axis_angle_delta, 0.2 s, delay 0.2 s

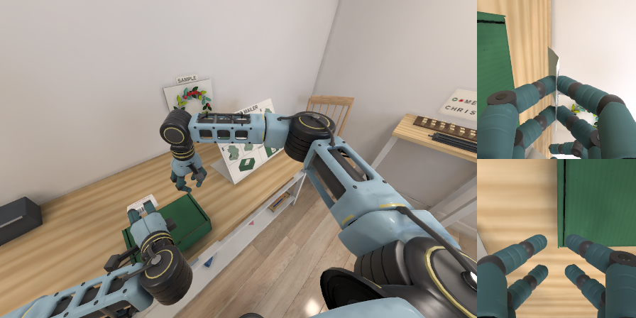R 522 -66 965, 10 2 -99, -22 98 0, 17, tips 18 -17 131, 19 17 131, -19 17 131, -19 -17 131. L 464 76 978, 93 22 -30, 29 7 95, 0, tips 19 5 130, 19 -5 130, -19 -5 131, -19 5 131. Base. Camera 130 -40 1371, 68 -36 -64, -47 -88 0

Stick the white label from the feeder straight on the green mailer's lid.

right position: 0.0 0.0 0.0; rotation: -0.67 -0.75 -0.05 0.1; gripper: 1.7; index: 0.0 0.0 0.0; middle: 0.0 0.0 0.0; ring: 0.0 0.0 0.0
left position: -3.2 -5.9 -2.1; rotation: 0.08 0.80 -0.59 0.9; thumb: 0.0 -1.7 -1.0; index: 0.0 2.6 -1.8; middle: 0.0 2.8 -2.0; ring: 0.0 -3.0 -2.1
base: 0.0 0.0 0.0
